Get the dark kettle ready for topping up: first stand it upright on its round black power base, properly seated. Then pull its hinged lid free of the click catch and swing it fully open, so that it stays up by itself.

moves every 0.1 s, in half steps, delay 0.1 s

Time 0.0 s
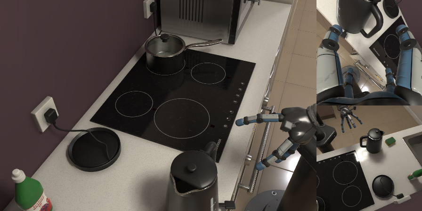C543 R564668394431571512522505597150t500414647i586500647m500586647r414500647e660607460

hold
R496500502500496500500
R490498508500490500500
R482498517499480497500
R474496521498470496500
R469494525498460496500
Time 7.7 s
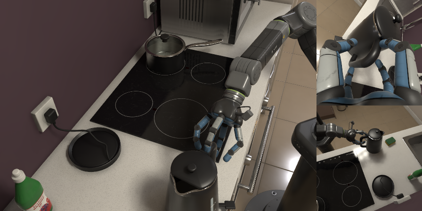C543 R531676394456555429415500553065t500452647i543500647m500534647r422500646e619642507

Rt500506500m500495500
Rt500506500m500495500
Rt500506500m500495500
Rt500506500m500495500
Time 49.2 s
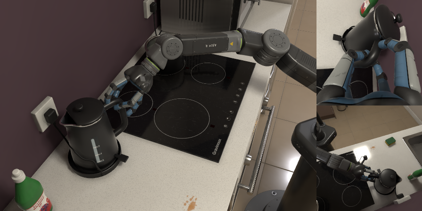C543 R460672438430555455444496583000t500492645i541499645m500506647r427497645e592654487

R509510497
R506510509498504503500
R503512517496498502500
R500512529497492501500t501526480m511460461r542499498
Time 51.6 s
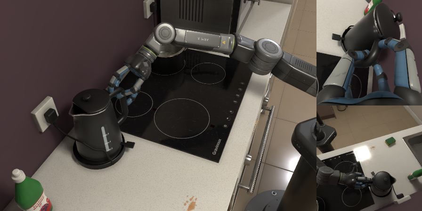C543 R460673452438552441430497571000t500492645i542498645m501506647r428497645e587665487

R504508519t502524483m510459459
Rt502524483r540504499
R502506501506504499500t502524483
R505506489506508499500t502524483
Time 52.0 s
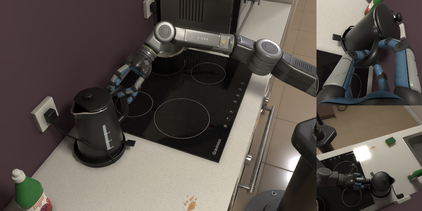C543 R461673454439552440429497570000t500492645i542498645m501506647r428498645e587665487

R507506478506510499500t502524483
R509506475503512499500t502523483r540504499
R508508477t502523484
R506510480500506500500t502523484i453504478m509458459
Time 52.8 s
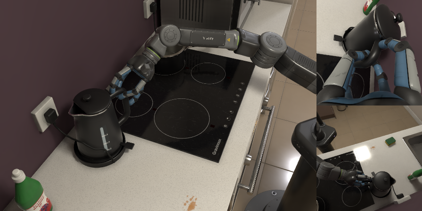C543 R462672451435554446435496576000t500493645i541499645m501506647r428499645e591661492

Rt503522484
Rt503522484
R498510492t503522484r539503499
R498506492t503522484
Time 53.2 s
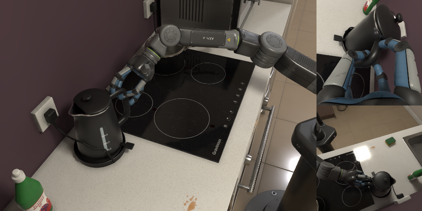C543 R462672451435554447435496576000t500493645i541499645m501506647r428499645e591661492

R498500492t503522485
R497498493t503522485
R499496494t503522485
R498498496t503522485
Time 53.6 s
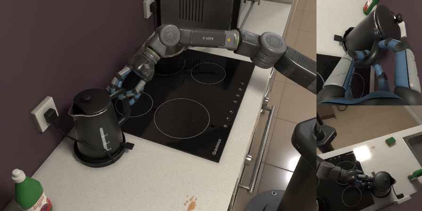C543 R462672450436555447435497575000t500493645i541499645m501506647r428499645e591661491

R498502496t503522485i453504478
R498506499t503522485
R498510499t503522484r539504499
R498512499t503522484m509458457
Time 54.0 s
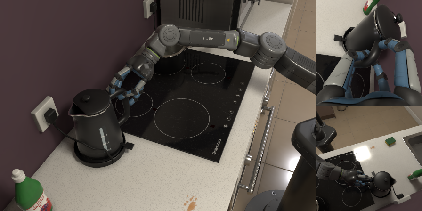C543 R462672450436555447434497575000t500493646i541499645m501506647r428499645e591661491

Rt503522484
Rt503522485
Rt503522485
Rt503522484
Rt503522484
R498508496t503522485
R498502496t503522485
R496494495t503522485r539505500
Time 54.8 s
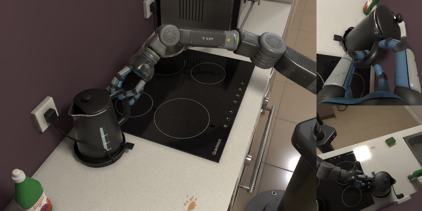C543 R462672451435554446434497575000t500493645i541499645m501506647r428499645e591661491

R497488493t503522485
R496484492t503522485
Rt503522485
R495486497t503522485i450504475
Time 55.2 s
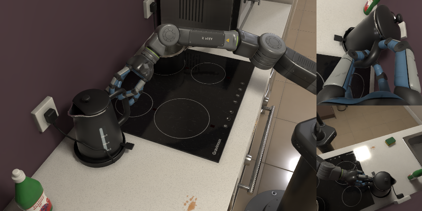C543 R462672450436555446434497575000t500492646i541499645m500506647r428499645e590661489

R495490497t503522485i450504474r539505500
R496496499t503522484
R497502501t503522485i452505476
R499508502t503522485i453505477
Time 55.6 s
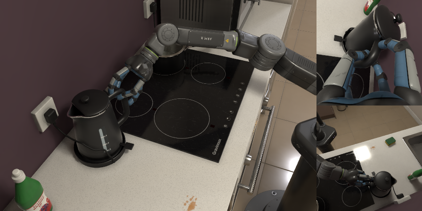C543 R461672449437556447434496575000t500492646i540499645m500506647r427499645e589661488

R499510502t503522484i454505478
R500510500t503522484m509457456
Rt503522484
Rt503522485r539506500
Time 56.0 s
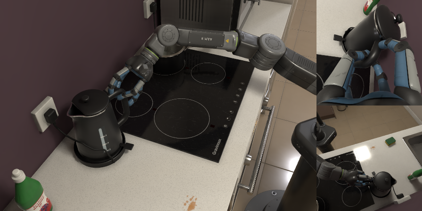C543 R461672450436555447434497575000t500493646i541500645m500506647r427498645e590661489

Rt503522485
Rt503522485
Rt503522485r539507500
Rt503522485
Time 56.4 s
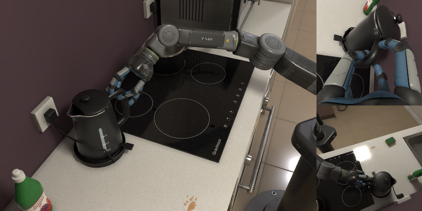C543 R461672450436555446434497575000t500493646i541500645m500506647r427499645e590661489

R497512498498500496500t503518488i460503484m507461463r530504501
Rt502509495i469503494m507472479r522503504
Rt501481506i507503506m507501498r493503501
Rt500446507i551501498m503553506r477502496
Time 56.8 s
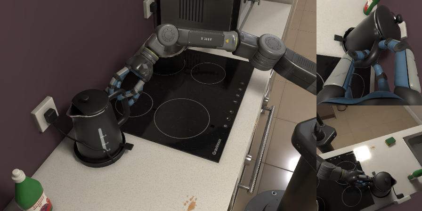C543 R461672450437556446434498575000t500492646i541500646m500506647r427499645e589661488

Rt500428502i568500486m500571502r462501486
R498510499t500443497i562499479
Rt500470494m497538495r478499487
Rt500487496m499521494r491500493
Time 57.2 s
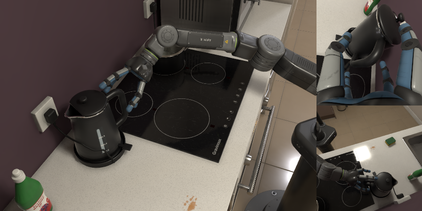C543 R461673449437555446434499575122t500426651i599501640m501565653r395500637e589662488

Rt500493497i506500495m499512496r495500496
hold
R502500501t500503499m500501498e504492501
R503488502499510502500t500506500m500497499
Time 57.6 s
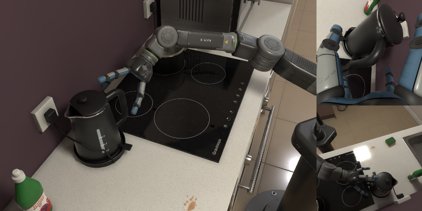C543 R461674449437555446434498575150t500414647i614500630m500584647r385500629e589662489

R508474503498520503500t500506500
R509468497496532507500t500505500m500496500
R509468489494542508500t500501501m500497501
R506474473493546510500t500506502i497500503m500490503r502500502
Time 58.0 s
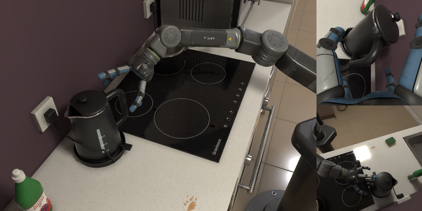C543 R462671450432554451441498580145t500420647i614500629m500581647r385500629e593658492

R501480462492548512500t500501500i500499500m500499500r501500500
R492484447491542511500t500504500i499500501m500493501r501500501
R480486439492534509500t500498498i501500499m500503498r499500499
R461486439494522506500t500502500m500497500r498500498
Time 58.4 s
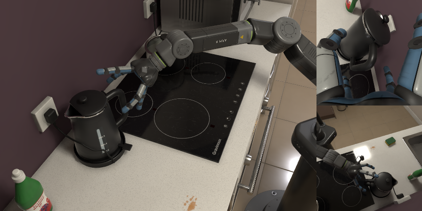C543 R461667445419548467462499592136t500424648i613500630m500576648r388500631e600645490

R444486444t500498499m500504498
R435490457i501500499r498500498
R436496467m500503499r496500497
R448500477
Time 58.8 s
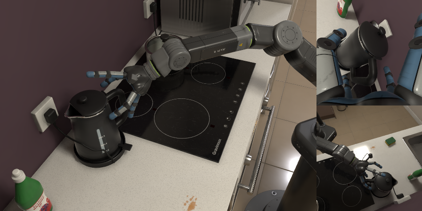C543 R454665437415546474471500596137t500423647i614500629m500577647r388500632e595644479

R459502485r497500498
R475502491
R486502496
R494500498
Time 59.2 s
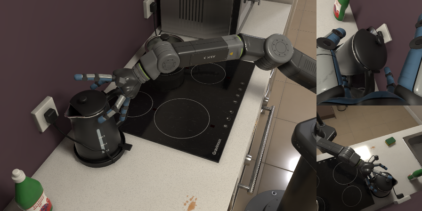C543 R447665434415546474471500596140t500422646i615500629m500578646r384500628e588651472

hold
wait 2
Rt500506500m500494500
hold
R500498500
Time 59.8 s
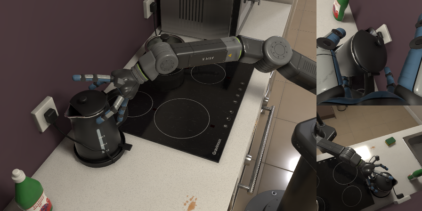C543 R446665434415546474471500596138t500423646i615500629m500577646r386500630e587652471

Rt500502500m500494500
Rt500501500m500494500
Rt500502500m500494500
Rt500503500m500494500
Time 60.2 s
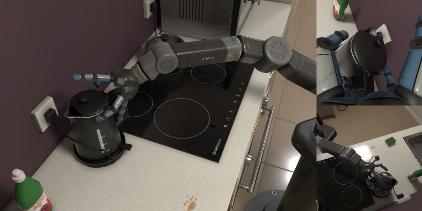C543 R446665434415546474471500596124t500429646i615500629m500568646r386500630e587652471

Rt500504500m500494500
Rt500504500m500494500
Rt500504500m500494500
Rt500504500m500499500
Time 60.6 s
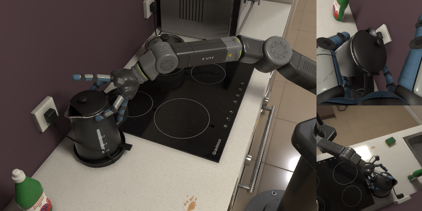C543 R446665434415546474471500596114t500433646i615500629m500563646r386500630e587652471

Rt500504500
Rt500504500
Rt500504500
Rt500503500
Rt500503500
Rt500498500m500498500
Rt500504501i498500502m500489501r501500500
Rt500509500i494500505m500481500r503500503
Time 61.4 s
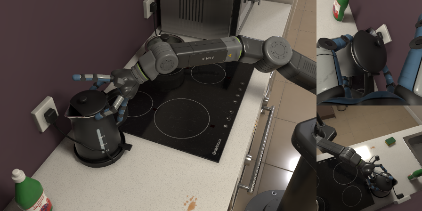C543 R446665434415546474471500596109t500439646i615500629m500564646r386500630e587651471

Rt500514500m500476499r507500505
R498498499497500501500i494500505m500478499r507500505
R498494499493500500500t500515499i494500505m500477498r506500505
R498488499484498502500i494500505r507500504
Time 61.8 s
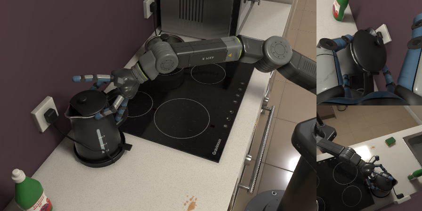C543 R446665434415546474471500596105t500440647i609500634m500561647r393500635e587651471

R500478500474496502500t500514499i493500505r507500504
R502470504465492503500t500512499i493500504m500481499r507500504
R504462508457488503500t500505500i497500502m500489500r507500504
R508462510456484505500t500497500i498500501m502494500
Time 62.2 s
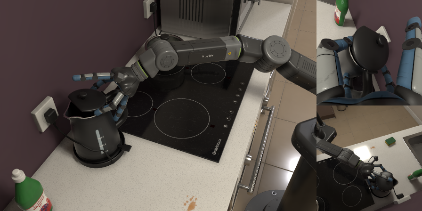C543 R446662434415542469470510595091t500448646i601500639m499556647r398500638e587653474

R508466513460484507500t500501500i499500500m503489499r502500501
R509474515467484507500t500507499i500500499m500488499r499500500
R510480514476486508500t500510499i500500499m500489499
R507484512482490505500t500511499i500499500m500488498r499500500
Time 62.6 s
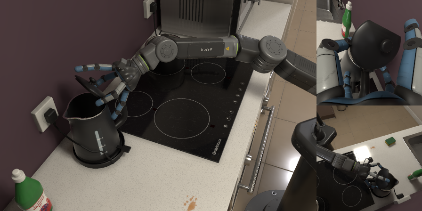C543 R448658435417532454462528588087t500447646i599500640m500550646r402500641e587658480

Rt500510499i499500501m501486498r502500501
Rt500509499i497500502m501484497r502500501
Rt500509499i496500502m501482497
Rt500510499i496500502m501480497r503500501
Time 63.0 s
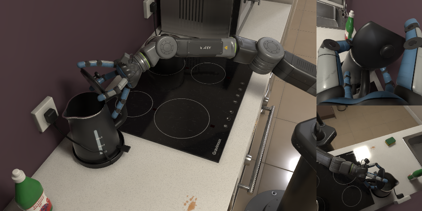C543 R448656436419527448457533584083t500451646i599500640m499550646r402500641e587661483

Rt500511499i496500502m502479496r504500502
Ri496500502m502478496r505500502
Ri496500502r505500502
R503494502497498501500
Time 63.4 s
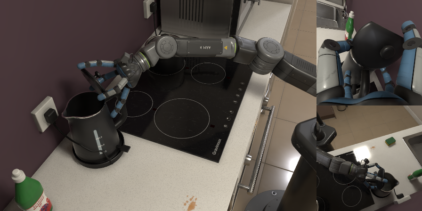C543 R448656436419526448457533584082t500452646i594500643m499550646r405500643e587662484

R507490507491492503500i497500502m502479496r503500502
R509488511488490504500
hold
hold
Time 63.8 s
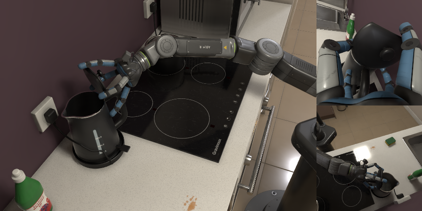C543 R449655437420523445454535581082t500452646i591500645m499550646r409500645e587664485

hold
R502492501m503478496
hold
hold
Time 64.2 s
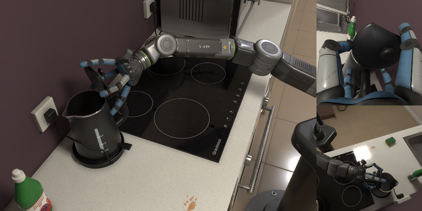C543 R449655437421521443452537580080t500454646i590500645m499550646r410500645e587665486

R503494499
hold
R503496499498500499500
R503496502
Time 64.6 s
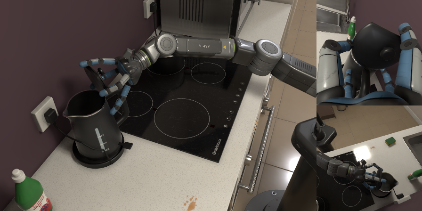C543 R449654437421521443452537580080t500454646i590500645m499550646r410500645e587664486

R504494505496498499500m505478496
R504494505494496501500
hold
hold
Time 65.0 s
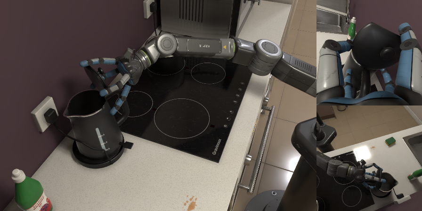C543 R450654438421520442452538579080t500454646i590500645m499550646r410500645e587665486

hold
hold
Rm504480496
hold
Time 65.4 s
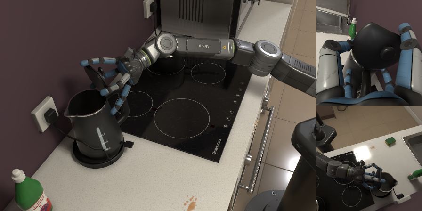C543 R450654438422519441451538578080t500454646i590500645m499550646r410500645e587666486

R503498499500500500500t500504499m502490499
Rt500501500m500500501
R502498501t500499500m500501500
Rt500498500m501500500
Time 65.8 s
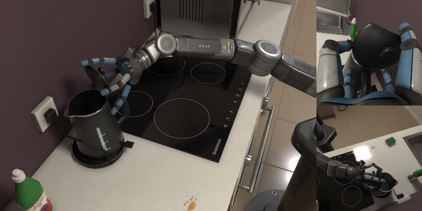C543 R450654438421519441451538578082t500454646i590500645m499551646r410500645e587666487

Rt500497500m502499500
Rt500497500m503500500
Rt500490500i510500495m503506500r493500496
Rt500483500i514500492m504513500r485500492
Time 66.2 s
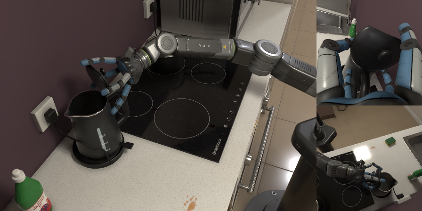C543 R450654438422519441451538578089t500450646i590500645m497554646r410500645e587666487

Rt500477499i518500488m503521499r481500488
Rt500477499i515500489m501519500r484500489
Rt500489500i512500491m499510500r490500492
Rt500498500i507500495r492500493
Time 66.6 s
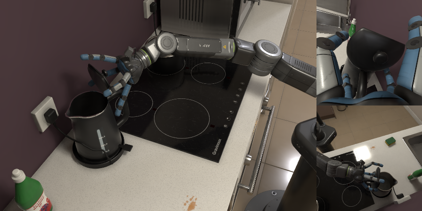C543 R450654438422519441451538578136t500423646i609500634m501575646r393500635e587666486

Rt500503501i504500497r493500494
hold
hold
Rr499500499
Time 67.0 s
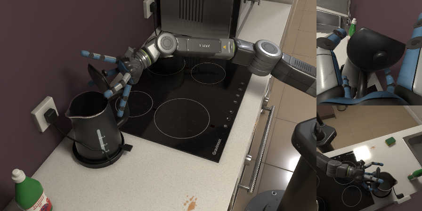C543 R450654438422519441451538578136t500424647i614500630m500576647r386500630e587666486

R505496503i501500499
R515490510
R531478523
R544468531
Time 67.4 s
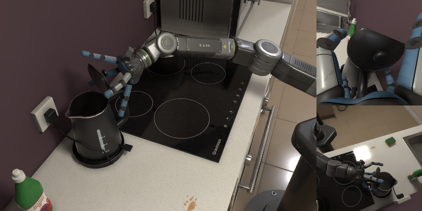C543 R451653439421519441451538578135t500424647i613500630m500576647r386500629e588665489

R553462543
R560460547
R563456549
R565456547
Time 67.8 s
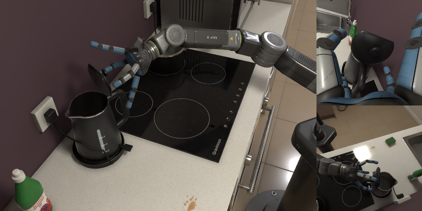C543 R458648444421519441451538578135t500424647i613500630m500576647r386500629e594662496

R563456546e548490554
R563456546e546494550
R557460545
R548464539
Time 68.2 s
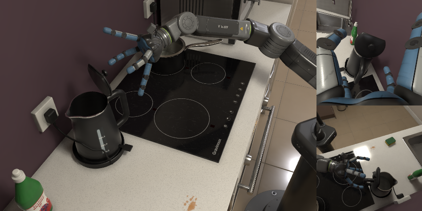C543 R468641451421519441451538578135t500424647i613500630m500576647r386500629e602659505

R534474528
hold
hold
hold
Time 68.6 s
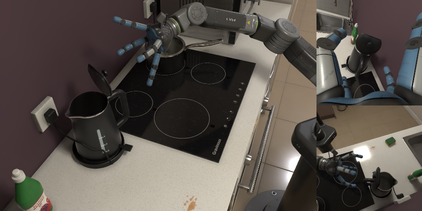C543 R474637456421519441451538578135t500424647i613500630m500576647r386500629e607658509

hold
hold
hold
hold
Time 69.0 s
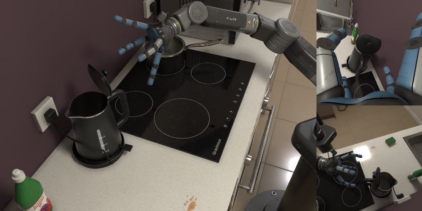C543 R474636456422519441451538578135t500424647i613500630m500576647r386500629e607658509

hold
hold
hold
hold
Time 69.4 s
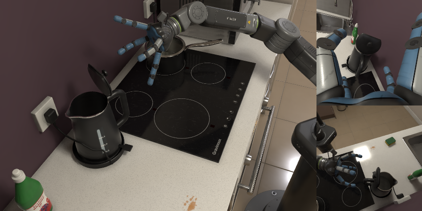C543 R474636456422519441451538578135t500424647i613500630m500576647r386500629e607658509

done
